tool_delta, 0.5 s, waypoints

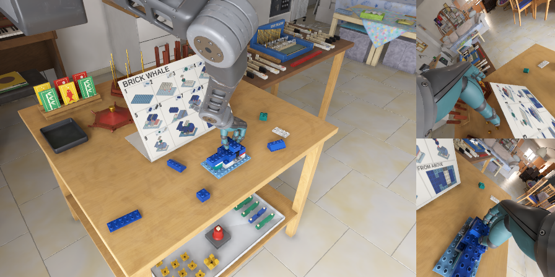R 83 669 813, 0 100 0, 73 0 68, 25, tips 15 26 124, 24 66 124, 6 66 125, -10 43 56. L -59 368 1106, 0 100 0, -76 0 -65, 96, tips 15 12 123, 21 -106 124, 4 -106 125, -13 -107 122. Base. Camera 747, 0 62 78, 100 0 0

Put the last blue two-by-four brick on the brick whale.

R502497506499497502485t505537484i498483494m500481492r500500500 L500500500 B500500500
